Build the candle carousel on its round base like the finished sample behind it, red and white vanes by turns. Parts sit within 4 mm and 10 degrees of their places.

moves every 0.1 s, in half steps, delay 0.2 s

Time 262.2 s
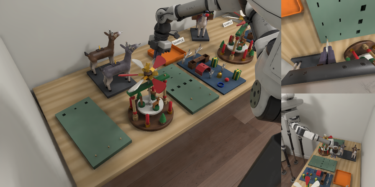C542 R513643461481598489561504421003e589550412

R514472465520478521500e580492467
R514474465521478520500e573490465
R516474465519478519500e569492464
R516474465519476519500
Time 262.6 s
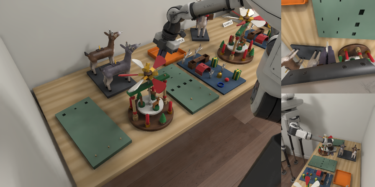C542 R516637454467594500571525434003e606547405

R516476463521476520500
R514476463521478520500
R515476461521478520500
R515476461518476521500
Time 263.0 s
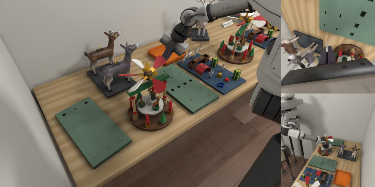C542 R519631446453588508576545453003e621547396

R515478461518476521500
R515478461521476520500
R516478459521478520500
R516476459520478521500
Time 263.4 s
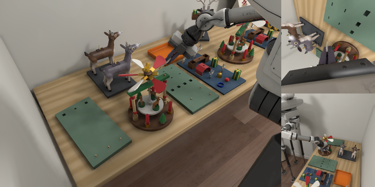C542 R522626437439578511574562474003e635554386

R516478457521476520500
R514480456519476519500
R512478456518476521500
R512478456520476521500
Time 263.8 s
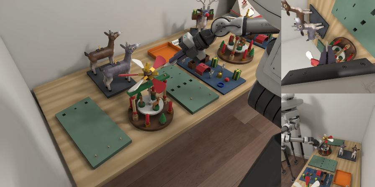C542 R526621428426566511566575498003e647568374

R513478454521476520500
R513480454519476519500
R511480453521476520500
R510480451521478520500
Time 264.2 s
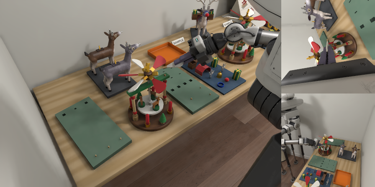C542 R529616418415553505552583520003e653586360

R508480450520478521500
R504480451519476519500
R493484451516478516500
R483488456513484513500
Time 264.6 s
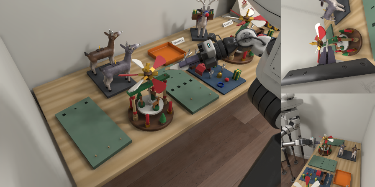C542 R531611407408538498534585541003e653603349

R476496471510490509500
R475500487504494506500
R484502497
R494502500
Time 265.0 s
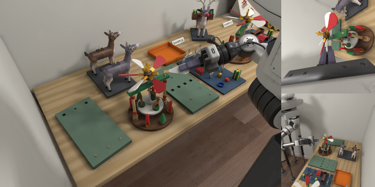C542 R527609400405531491522583551003e650609348

hold
hold
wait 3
R497502501502500501500
R495504503
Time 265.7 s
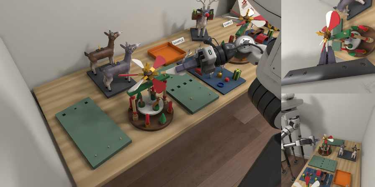C542 R525609399405530490521583552003e650609349

R495502503502498501500
R495502503502498501500
R496502501
R496502501
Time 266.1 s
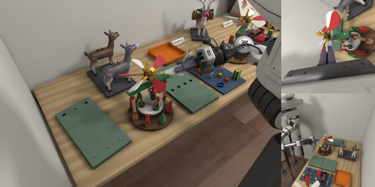C542 R524610400405530490520582553003e649610350

R494500500
R494500500
R494502500
R494502500
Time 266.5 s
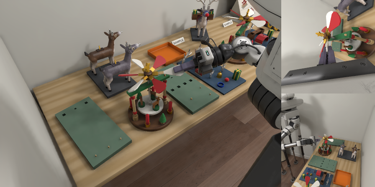C542 R523610400405530490520582553003e649610351

R494502500
R494502500
R493500502
R493500502
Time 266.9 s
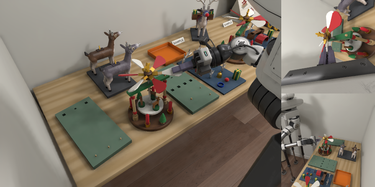C542 R522610400405530490520582553003e649610352

R494502500
R494502500e496508505
R494500500
R493500502
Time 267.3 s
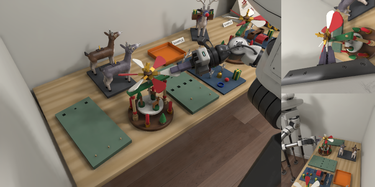C542 R520611400405530490520582553003e648611354

R493502502
R494502500
hold
R498500499
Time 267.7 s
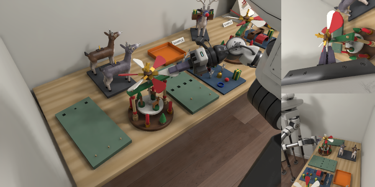C542 R519611400405530490520582553003e648611355

hold
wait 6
R500502500501500504500
R500506500499500508500
R500508500499500510500
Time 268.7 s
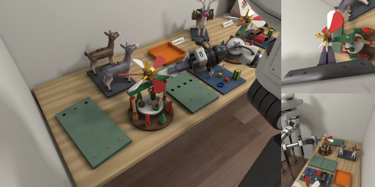C542 R519611400405529490520582553003e647612355

R503506499501500511500
R503506499501502511500
R500504500499502508500
R500502500501500504500
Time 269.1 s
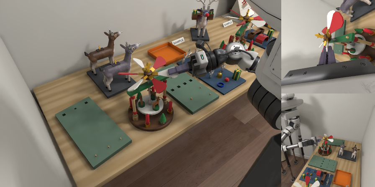C542 R519612400403522490513584553003e645619350

hold
hold
R500500500500500500517
hold
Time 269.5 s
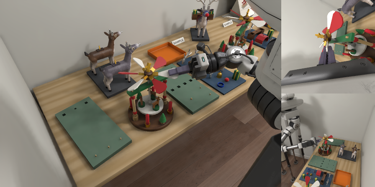C542 R519613400402519490511584553003e645621349

hold
hold
hold
hold
hold
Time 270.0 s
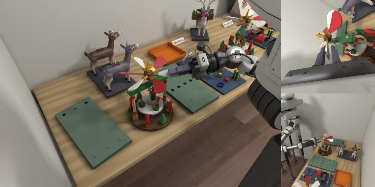C542 R519613400402519490511584553020e645621349

hold
hold
hold
hold
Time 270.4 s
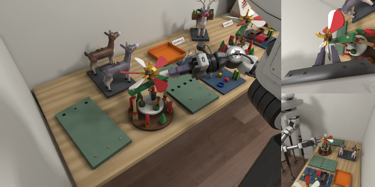C542 R519613400402519490511584553020e645621349

hold
hold
hold
R513498500
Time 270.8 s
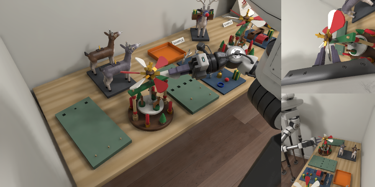C542 R519613400402519490511584553020e645621349

R526496498
R544494495
R552492494
R544484495503496497500
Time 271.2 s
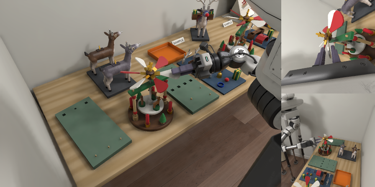C542 R524612400402519490511584553020e646620344

R529476495508490494500
R516474495515482492500
R510474495521476488500
R504476495521474486500
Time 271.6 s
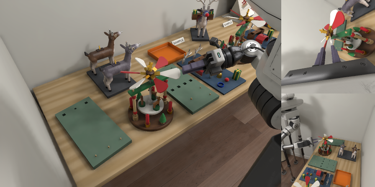C542 R532608399404523485510580559020e648617343

R499478496521474486500
R495480496523474487500
R490480497523474487500
R488482498521474486500
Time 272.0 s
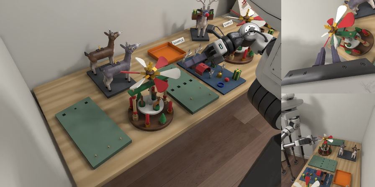C542 R532603398411537472505568574020e648608356

R484486499521474488500
R482488498523474489500
R481490500523474487500
R483492501523474487500
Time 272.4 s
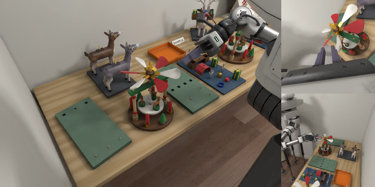C542 R529599397422551463495554584020e645599371

R483494501523476487500
R480496502521476486500
R480496502521474486500
R480498502523474487500
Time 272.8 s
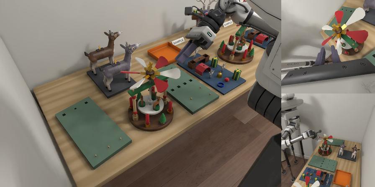C542 R525598398436565459483540590020e639589383

R480498502523476487500
R480498504523476487500
R480498504521474486500
R480500504521474486500
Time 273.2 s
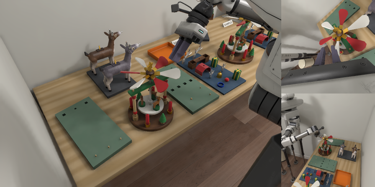C542 R521598398451578461469526591020e631580393

R480500504523476487500
R479500506523476487500
R479500506523476487500
R481502506524474485500
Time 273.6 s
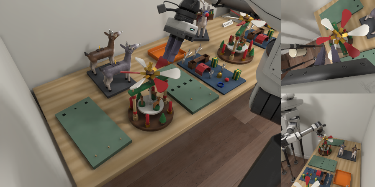C542 R516598399467588467454515587020e621570401

R481500506523474487500
R479500506521476486500
R479500508521476486500
R479500508523474487500
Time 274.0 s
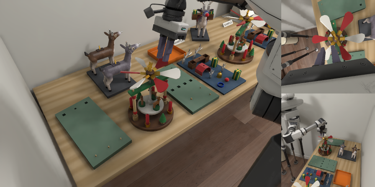C542 R512598401482596478439506579020e611562407

R479500508523474487500
R476500509523476487500
R474500508521478486500
R473500506516482490500
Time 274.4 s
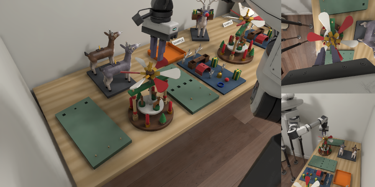C542 R507598402495600493425501566020e600554410

R476500503508490494500
R487502502
hold
hold
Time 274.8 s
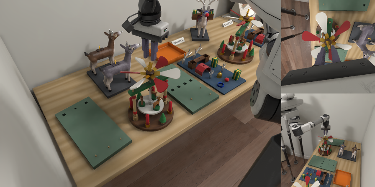C542 R502598403500600500419500559020e592550411

hold
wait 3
R503510499500498500500
R503520499
R503528499
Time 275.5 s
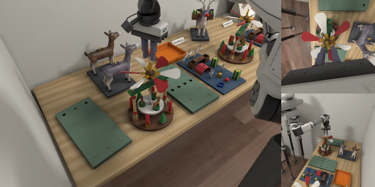C542 R503599403500600500419500559020e592551411

R502532501
R500528500
R500522500
R500514500
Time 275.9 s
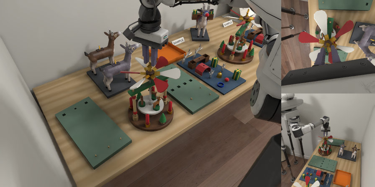C542 R503605403500600500419500559020e593554412

hold
hold
R500498500500500500497
R500500500500500500496
R500500500
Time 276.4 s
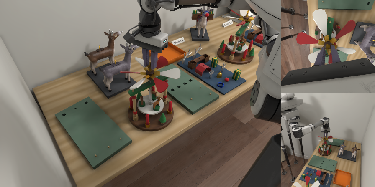C542 R503607403500600500419500559020e593554412

hold
R500500500500500500497
hold
R500500500500500500497
